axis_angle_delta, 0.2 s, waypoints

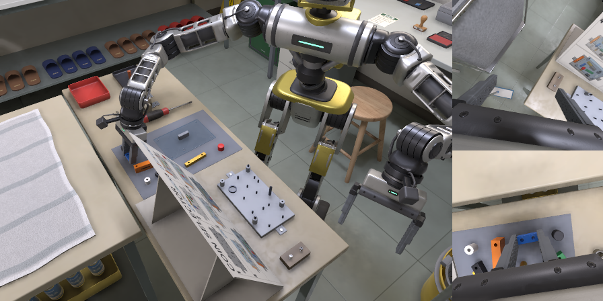R 519 -408 22, 25 -11 -96, -40 -92 0, 35. L 552 299 181, 47 -5 -88, -11 -99 0, 110. Base. Camera 1008 202 803, -61 -33 -73, -47 88 0

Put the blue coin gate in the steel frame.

right position: -0.5 0.9 2.3; rotation: 0.00 0.00 1.00 2.5; gripper: 2.5
left position: 0.0 0.0 0.0
base: 0.0 0.0 0.0
